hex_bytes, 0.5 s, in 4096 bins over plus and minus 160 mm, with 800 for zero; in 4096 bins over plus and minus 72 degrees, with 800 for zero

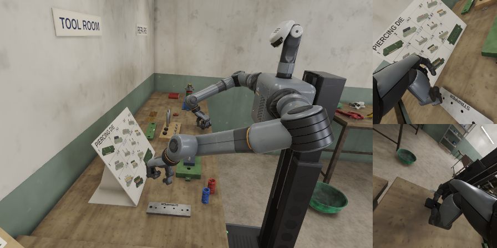R 158 605 1411, 0 100 0, 94 0 -34, 8, tips 17 29 107, 25 62 109, 6 45 64, -13 42 57. L -70 521 686, 0 100 0, 83 0 -56, 18, tips 17 -23 107, 26 -70 109, 6 -44 75, -13 -40 66. Base. Camera 633, 2 38 92, 100 -6 0

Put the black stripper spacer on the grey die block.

2BE8AE6137F98029FBFFF800800800800800800800800800800800800800800800800800800D0B800800800800800800800800800800800800800800800
